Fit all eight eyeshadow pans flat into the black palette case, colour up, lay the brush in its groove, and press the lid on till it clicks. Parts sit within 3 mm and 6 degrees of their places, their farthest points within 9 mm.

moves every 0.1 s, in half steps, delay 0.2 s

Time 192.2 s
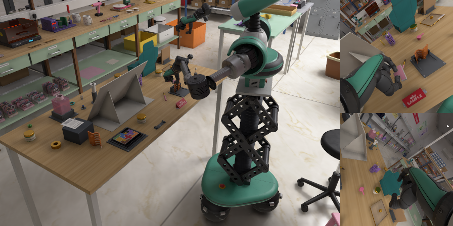C532 R515670763469594513406472479024t516520606i517574608m506543574r490540566l478539560e631649787 L498722676511598514580500440005t518468607i519441608m507455563r490458556l478458551e532673571

L435500399498446499500
L432500399498444499500
L432500399497444501500
L433500400497446501500
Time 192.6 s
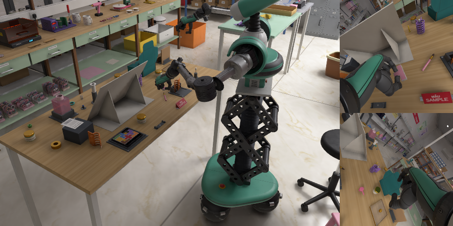C532 R515670763469594513406472479024t516520606i517574608m506543574r490540566l478539560e631650787 L484722655504598517597500476005t518468607i519441608m507455563r490458556l478458551e538670561

L435500399499446502500
L433500400500446500500e505488491
L433500400498446499500
L433504400497444501500
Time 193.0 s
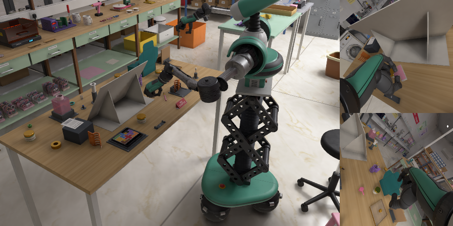C532 R515670763469594513406472479024t516520606i517574608m506543574r490540566l478539560e631650787 L469722633497599517599500516005t518467607i519441608m507455563r490458556l478458551e542669557

L432510402499444502500
L432526402499446502500
L434544403498448499500
L443564415498452499500e474520536
